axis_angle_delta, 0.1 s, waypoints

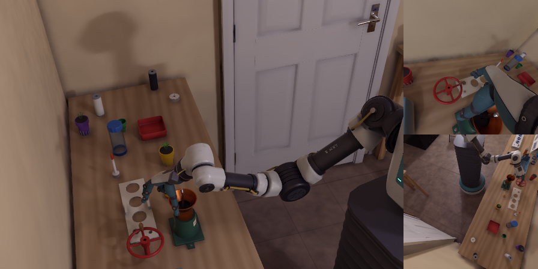R 625 -396 1022, 26 16 -95, 56 -83 1, 96, tips 15 -12 123, 24 104 125, 7 106 125, -10 40 66, -22 40 59. Base. Camera 861 545 2097, -29 -71 -64, -91 42 -5

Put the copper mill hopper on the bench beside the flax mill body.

position: -4.6 -1.0 0.7; rotation: 0.36 -0.43 -0.83 6.0; thumb: 0.0 -0.1 0.0; index: 0.0 0.2 -0.1; middle: 0.0 0.0 0.0; ring: 0.0 0.0 0.0; little: 0.1 -0.1 0.1
base: 0.0 0.0 0.0
